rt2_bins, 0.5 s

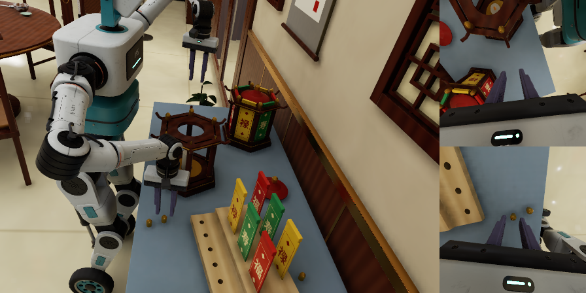R 327 -319 53, 0 0 -100, -100 2 0, 35. L 350 150 328, 0 0 -100, -99 13 0, 35. Base. Camera 431 -1027 834, 4 82 -57, 99 5 15

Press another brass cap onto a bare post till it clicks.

0 128 128 113 128 128 128 186 128 128 128 128 128 128 186 128 128 128
